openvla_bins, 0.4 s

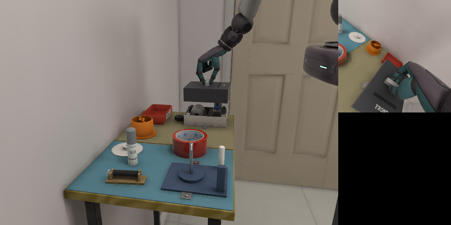R 148 -121 1025, 2 95 32, -97 -6 24, 7, tips 16 36 124, 22 58 125, 6 57 125, -10 42 57, -22 42 52. Camera 387, -2 -95 -32

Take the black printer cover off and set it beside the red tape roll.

125 153 60 127 142 131 0 128 128 128 128 128 128 128 128 128 127 129 127 128 128 128
